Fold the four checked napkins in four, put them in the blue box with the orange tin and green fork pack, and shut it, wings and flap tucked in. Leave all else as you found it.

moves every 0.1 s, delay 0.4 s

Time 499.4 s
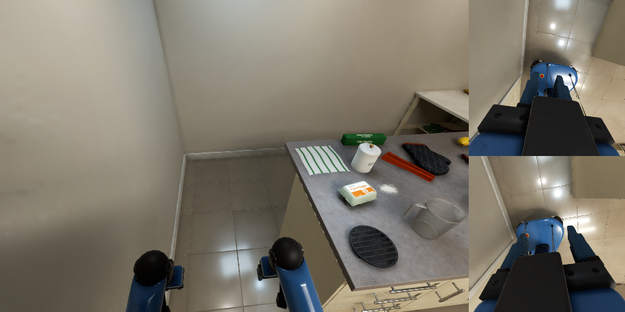C540 R533681318498599516600500510074e557654239 L454681310499599516600500509031e446654228 E494540

B504500500
B505500500
B507500500
B508500500
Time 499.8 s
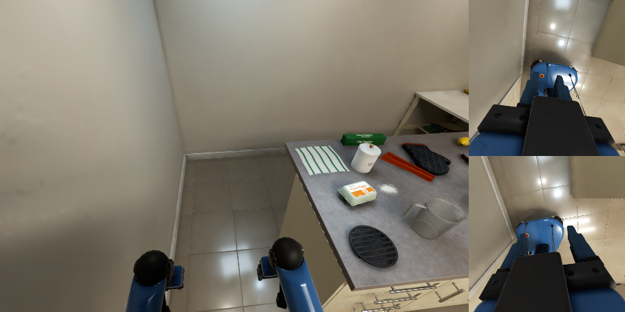C540 R533681318498599516600500510074e557654240 L454681311499599516600500509031e446654229 E494540

B509499500
B510499500
B512500500
B513500500
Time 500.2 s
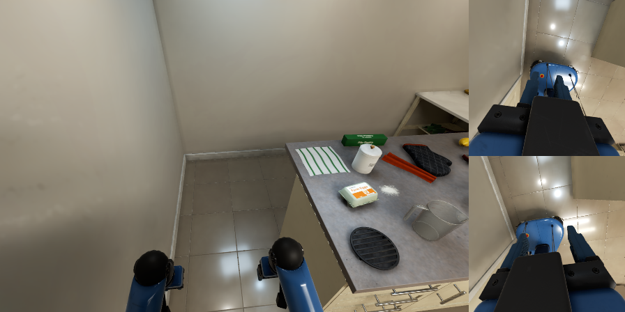C540 R533681318498599516600500510074e557654240 L454681311499599516600500509031e446654229 E494540

B515500500
B516500501
B517499501
B518499500
